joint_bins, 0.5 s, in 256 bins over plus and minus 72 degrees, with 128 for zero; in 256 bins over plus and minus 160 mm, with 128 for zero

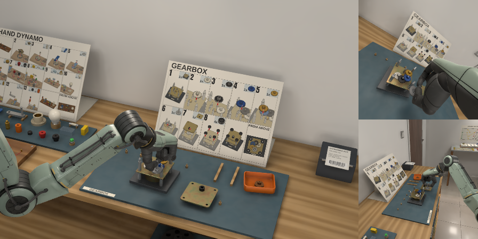R joints 56 8 114 21 -85 -28, 448 -374 985, 8 -5 -100, 92 -39 9, 0, tips 22 44 128, 25 66 130, 8 54 76, -13 52 68. Torso joints 735. Camera -777 -712 1944, 83 19 -53, 25 -97 4

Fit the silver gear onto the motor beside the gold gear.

119 136 118 131 129 124 0 128 128 128 128 128 128 128 128 128 128 128 128 128
